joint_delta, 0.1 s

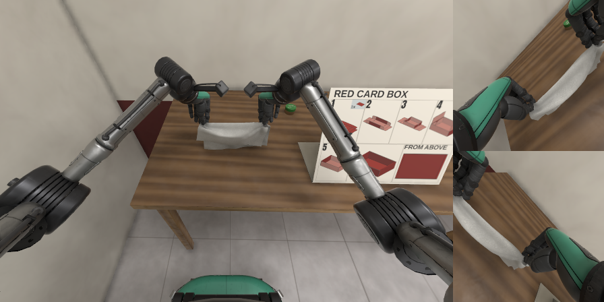R joints 48 21 -29 97 26 -89 20, 590 -126 941, -1 -2 -100, 98 19 -1, 0, tips 13 43 123, 21 50 126, 3 50 125, -13 47 122, -28 49 109. L joints 58 24 -45 94 34 -84 31, 589 76 942, -2 1 -100, -97 22 2, 0, tips 14 -44 123, 23 -54 127, 2 -47 124, -13 -47 122, -27 -49 109. Torso joints 255. Base. Head 0 42. Camera 132 0 1306, 66 0 -75, 0 -100 0

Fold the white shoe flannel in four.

R499501500500500501499500t508534480i497477488m502490494r500500500l500500500 L499501500500500501499500t507464479i496527486m503509495r500500500l500500500 B500500500 E499500
